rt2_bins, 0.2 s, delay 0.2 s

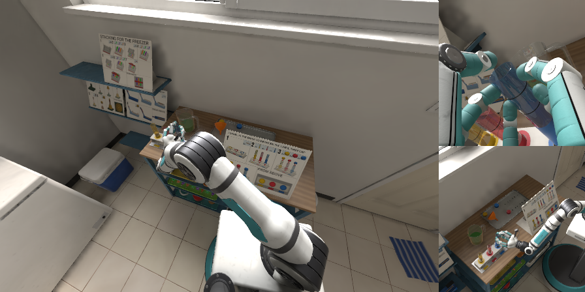R 570 547 208, 99 14 -1, -1 0 -100, 53, tips 0 -39 147, 21 -7 146, 21 25 148, -21 25 148, -20 -6 146. Base. Camera 16 203 818, 60 10 -79, 16 -99 0

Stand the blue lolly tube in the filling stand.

0 128 128 124 128 129 128 193 128 128 128 128 128 128 128 128 128 128 128 128 128 128 128 128 128 128
